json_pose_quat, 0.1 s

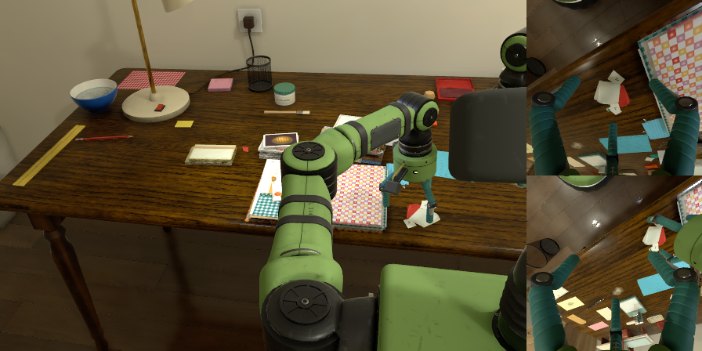R 545 -72 936, 0 0 -100, 0 100 0, 102. L 591 61 791, 0 -9 -100, 0 100 -9, 102. Camera -276 153 1490, 78 21 -58, 21 -97 -7
{"right": {"position": [0.545, -0.072, 0.936], "rotation": [0.000, 0.000, 1.000, 0.000], "gripper": 0.102}, "left": {"position": [0.591, 0.061, 0.791], "rotation": [0.002, -0.001, -0.999, 0.045], "gripper": 0.102}}

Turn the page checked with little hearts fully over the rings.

{"left": {"position": [0.590, 0.061, 0.776], "rotation": [-0.002, 0.003, -0.999, 0.045]}}
